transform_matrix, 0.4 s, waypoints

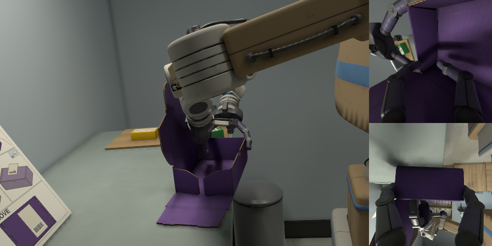R 404 -79 44, -1 84 -54, -100 -1 0, 126, tips 0 -77 143, 0 72 146. L 437 -50 59, 14 -70 -70, 0 70 -71, 34, tips 0 22 146, 0 -29 147. Base. Camera 175 809 344, 34 -91 -24, -94 -32 -11
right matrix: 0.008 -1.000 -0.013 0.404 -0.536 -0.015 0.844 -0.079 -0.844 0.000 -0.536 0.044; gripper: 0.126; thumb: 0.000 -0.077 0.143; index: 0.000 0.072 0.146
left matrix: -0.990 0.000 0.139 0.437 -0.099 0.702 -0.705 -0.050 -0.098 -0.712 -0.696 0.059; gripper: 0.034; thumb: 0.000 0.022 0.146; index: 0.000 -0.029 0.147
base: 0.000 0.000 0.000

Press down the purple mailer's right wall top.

right matrix: 0.008 -1.000 -0.013 0.405 -0.536 -0.015 0.844 -0.082 -0.844 0.000 -0.536 0.045; gripper: 0.118; thumb: 0.000 -0.063 0.149; index: 0.000 0.052 0.152
left matrix: -0.991 -0.011 0.132 0.435 -0.097 0.742 -0.664 -0.045 -0.091 -0.671 -0.736 0.039; gripper: 0.019; index: 0.000 0.015 0.129
